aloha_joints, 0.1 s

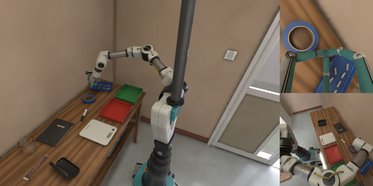R joints 115 35 -122 71 -84 53 -87, 794 -199 124, 46 1 -89, 49 -84 24, 2, tips 0 -5 199, 5 3 199, -10 6 199. Torso joints 263. Base. Camera -106 668 938, 35 -73 -58, -87 -49 10
[2.004, 0.603, -2.123, 1.237, -1.471, 0.918, -1.514, 0.01, 0.000, -0.005, 0.199, 0.005, 0.003, 0.199, -0.010, 0.006, 0.199, 0.263, 0.000, 0.000, 0.000]

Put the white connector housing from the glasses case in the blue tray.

[1.950, 0.600, -2.103, 1.090, -1.414, 0.950, -1.610, 0.00, 0.000, 0.000, 0.197, -0.003, -0.002, 0.196, -0.001, 0.000, 0.196, 0.263, 0.000, 0.000, 0.000]
